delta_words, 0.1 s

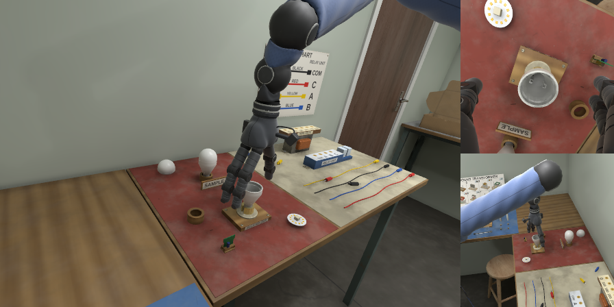R 94 305 543, 0 100 -1, -60 -1 -80, 152, tips 0 -89 177, 15 89 178, -15 89 178. Base. Camera 405, 5 39 92, 99 -12 0

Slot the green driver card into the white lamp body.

R left 1 up 16 near 3 ccw 3 close 18t500510500i500488500m500488500 B500500500
